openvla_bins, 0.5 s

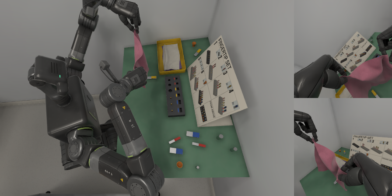R -55 -124 659, -14 -31 94, 91 -41 0, 0, tips 15 39 125, 20 52 126, 6 45 63, -10 43 56, -22 41 51. L -50 -305 644, 32 42 85, -92 -9 39, 0, tips 13 -38 125, 17 -52 126, 6 -45 63, -10 -43 56, -22 -42 51. Base. Camera 846, -14 -44 -89

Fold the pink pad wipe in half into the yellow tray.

137 107 133 113 161 149 0 128 128 128 128 128 128 128 128 128 128 128 128 128 128 128 135 106 160 130 134 111 1 128 128 128 128 128 128 128 128 128 128 128 128 128 128 128 128 128 128
